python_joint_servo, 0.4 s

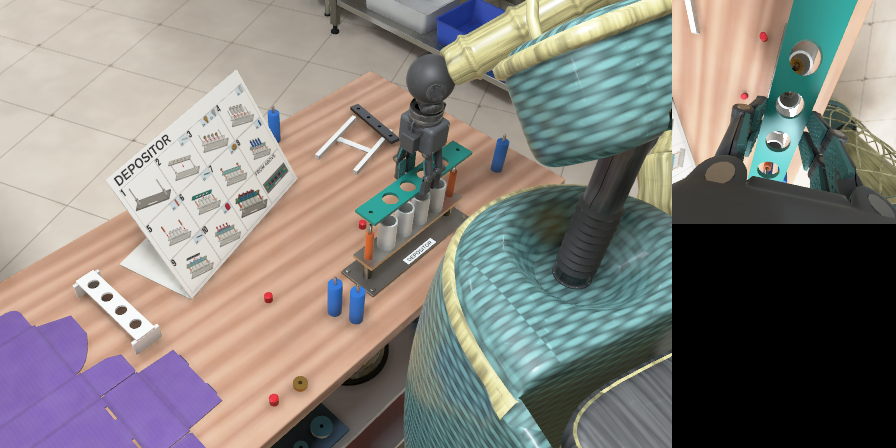R joints 134 39 42 129 -73 -58 -37, 563 -150 205, 1 -1 -100, -95 -31 -1, 52. Torso joints 660. Base. Camera -257 457 1106, 62 -32 -72, -45 -90 2
arm.servo_j([2.337, 0.674, 0.739, 2.254, -1.267, -1.017, -0.639])
arm.gripper.move(0.052)
torso.move(0.660)
base.move(0.000, 0.000, 0.000)

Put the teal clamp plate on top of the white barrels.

arm.servo_j([2.329, 0.672, 0.738, 2.258, -1.270, -1.008, -0.640])
arm.gripper.move(0.042)
